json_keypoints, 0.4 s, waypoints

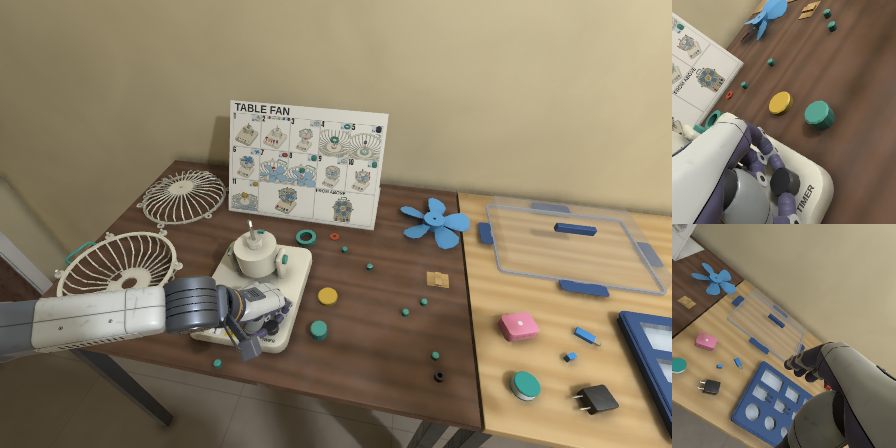R 280 -450 424, 0 0 -100, 100 0 0, 96, tips 15 -12 123, 21 106 124, 4 106 125, -13 107 122, -28 104 102. L 436 198 31, 1 1 -100, -86 51 0, 12, tips 15 -27 107, 17 -64 108, 7 -45 63, -10 -43 56, -22 -42 51. Base. Head 10 44. Camera 132 14 637, 71 13 -69, 17 -98 0
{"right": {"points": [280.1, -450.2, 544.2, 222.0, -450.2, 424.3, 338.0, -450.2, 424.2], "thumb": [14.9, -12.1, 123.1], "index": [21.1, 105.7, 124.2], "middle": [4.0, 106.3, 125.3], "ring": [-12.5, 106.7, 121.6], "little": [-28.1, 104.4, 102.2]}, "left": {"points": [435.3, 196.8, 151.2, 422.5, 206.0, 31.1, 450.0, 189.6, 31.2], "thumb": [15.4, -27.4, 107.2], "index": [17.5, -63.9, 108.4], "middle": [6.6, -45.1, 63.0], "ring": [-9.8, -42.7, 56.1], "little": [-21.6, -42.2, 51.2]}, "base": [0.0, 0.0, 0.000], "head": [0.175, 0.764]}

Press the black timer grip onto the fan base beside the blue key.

{"right": {"points": [279.4, -450.0, 544.6, 221.4, -450.0, 424.6, 337.4, -449.9, 424.5]}, "left": {"points": [435.1, 197.7, 154.0, 427.6, 203.3, 33.9, 444.8, 193.2, 34.0], "thumb": [16.7, -32.9, 104.8], "index": [18.5, -57.9, 106.0], "middle": [6.7, -44.4, 62.6], "ring": [-10.0, -42.1, 55.9], "little": [-22.0, -42.1, 51.6]}, "base": [0.0, 0.1, 0.000]}
